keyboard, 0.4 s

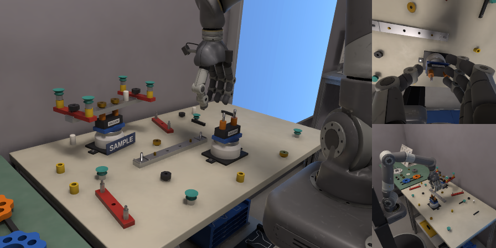R 90 246 910, 7 99 8, 61 -10 78, 48, tips 0 -37 176, 30 34 178, 0 34 178, -30 34 178. Base. Camera 428, 2 34 94, 100 -6 0

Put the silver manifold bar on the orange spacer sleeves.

> a46 f22 s5 k1 q29 x1
